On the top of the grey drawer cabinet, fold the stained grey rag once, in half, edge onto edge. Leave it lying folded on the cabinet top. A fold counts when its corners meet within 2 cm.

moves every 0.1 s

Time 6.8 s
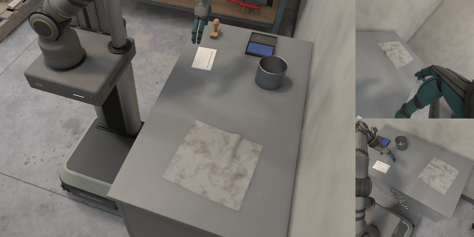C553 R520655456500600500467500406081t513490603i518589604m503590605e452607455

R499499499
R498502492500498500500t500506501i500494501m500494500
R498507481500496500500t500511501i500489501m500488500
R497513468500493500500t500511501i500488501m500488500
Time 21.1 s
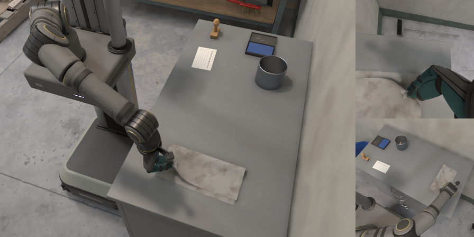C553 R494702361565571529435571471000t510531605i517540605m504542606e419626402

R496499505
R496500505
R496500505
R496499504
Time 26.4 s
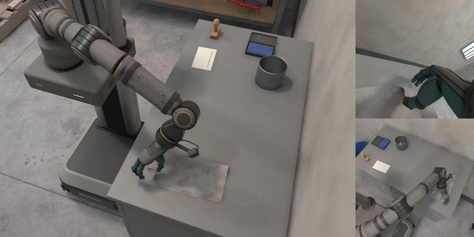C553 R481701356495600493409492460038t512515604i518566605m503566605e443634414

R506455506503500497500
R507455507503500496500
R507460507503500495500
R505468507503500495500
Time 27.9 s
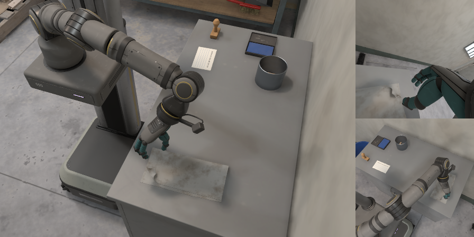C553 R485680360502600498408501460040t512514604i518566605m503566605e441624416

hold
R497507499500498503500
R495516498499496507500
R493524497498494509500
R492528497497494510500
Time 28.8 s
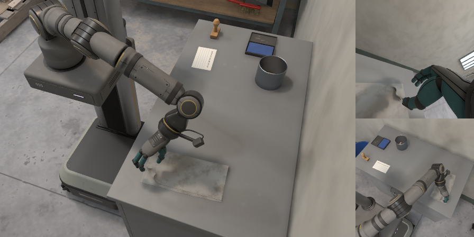C553 R481697358486599493414484451040t512513604i518566605m503566605e444631415

R498525500
R499517500
R499509500
hold
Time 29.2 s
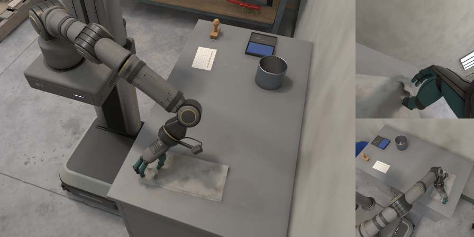C553 R481704358486599492414484451040t512513604i518566605m503566605e446635416

hold
hold
R496499498
R492499496
R488498494
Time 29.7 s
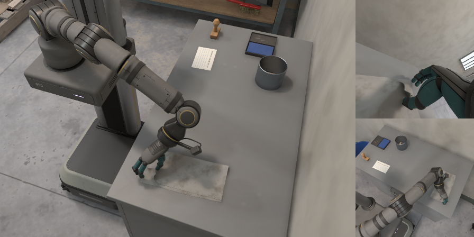C553 R480704357486599492414484451040t512513604i518566605m503566605e445635415

R487497493
R486497492
R487498493
R487501493
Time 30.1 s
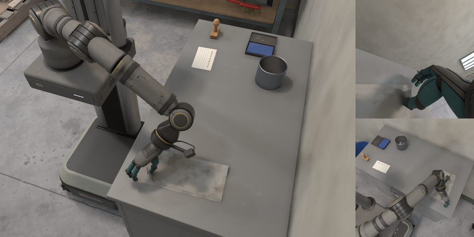C553 R475704355486599492414484451040t512513604i518566605m503566605e442632413

R487503493
R489504494
R492503496
R496502498
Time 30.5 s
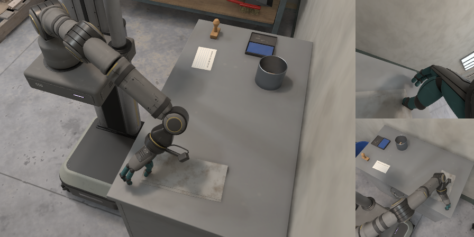C553 R472705353486599492414484451040t512513604i518566605m503566605e440631412

hold
R498502500t501500500
hold
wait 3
R499494500
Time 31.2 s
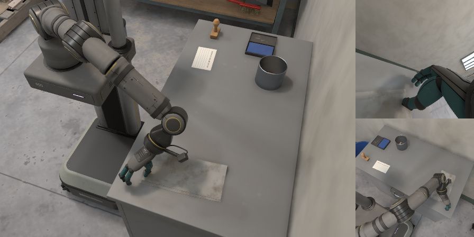C553 R471705352486599492414484451040t512513604i518566605m503566605e440630412

R500484500
R502470501501500499500
R504461503502500497500
R506456506504500494500
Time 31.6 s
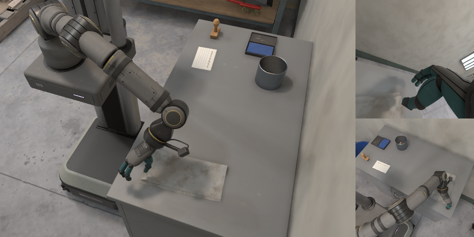C553 R472696353488599493414486451040t513513604i518566605m503566605e438625413

R507456508505500491500
R507461508505500491500
R505469506504500492500
R503482504
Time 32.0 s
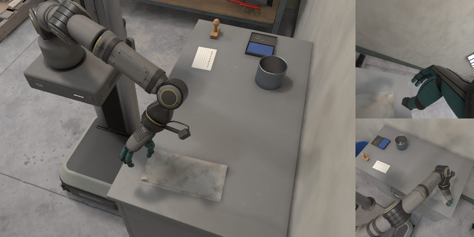C553 R476682356498600499413498450040t513513604i518566605m503566605e434617414

R500492501502500498500
hold
hold
hold
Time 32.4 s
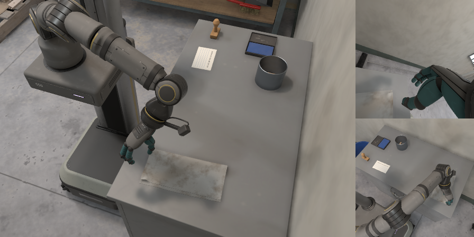C553 R476680356500600500413500450040t513513604i518566605m503566605e433616414

hold
hold
hold
hold
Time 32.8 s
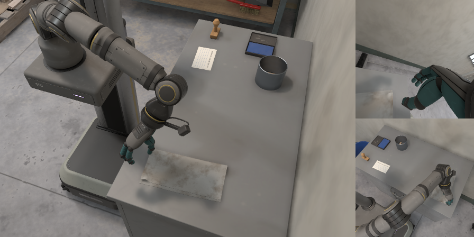C553 R476680356500600500413500450040t513513604i518566605m503566605e433616414

hold
hold
hold
hold
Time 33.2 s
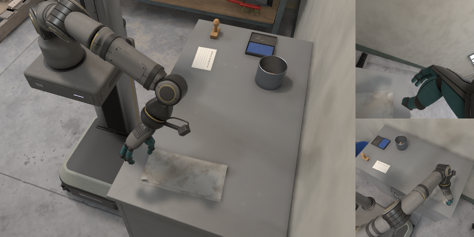C553 R476680356500600500413500450040t513513604i518566605m503566605e433616414

done
